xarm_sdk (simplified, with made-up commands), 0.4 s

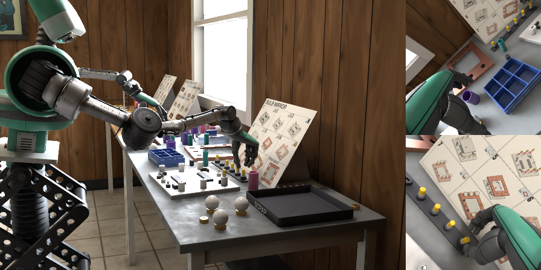R 696 -64 823, -1 1 -100, 94 35 -1, 26, tips 15 27 124, 23 67 125, 6 67 125, -10 40 66, -22 39 59. L 441 360 917, 1 -1 -100, -99 17 -1, 96, tips 15 12 123, 21 -106 124, 4 -106 125, -13 -107 122, -28 -104 102. Base. Camera 125 -1491 1222, 28 94 -19, 96 -28 -1
right.set_servo_cartesian([696.1, -63.6, 822.8, -179.5, -0.8, 110.3])
right.set_gripper_position(226)
right.move_thumb(15.0, 26.5, 124.1)
right.move_index(23.3, 67.1, 125.2)
right.move_middle(6.1, 67.1, 125.2)
right.move_ring(-9.8, 40.4, 66.0)
right.move_little(-21.5, 38.9, 59.5)
left.set_servo_cartesian([441.0, 359.7, 916.9, -179.4, -0.5, -99.8])
left.set_gripper_position(850)
left.move_thumb(15.1, 12.0, 123.1)
left.move_index(21.1, -105.7, 124.2)
left.move_middle(4.0, -106.2, 125.3)
left.move_ring(-12.5, -106.9, 121.6)
left.move_little(-28.1, -104.4, 102.2)
base.move(0.0, 0.0, 0.0)

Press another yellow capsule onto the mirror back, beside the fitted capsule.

right.set_servo_cartesian([697.0, -64.7, 813.1, -179.1, -1.0, 110.3])
right.set_gripper_position(153)
right.move_thumb(14.9, 30.5, 124.0)
right.move_index(23.3, 62.9, 125.2)
right.move_middle(6.1, 61.8, 125.2)
right.move_ring(-9.8, 40.5, 66.4)
right.move_little(-21.3, 38.9, 59.5)
left.set_servo_cartesian([441.1, 359.8, 916.7, -179.4, -0.5, -99.8])
base.move(-0.1, -0.2, 0.0)
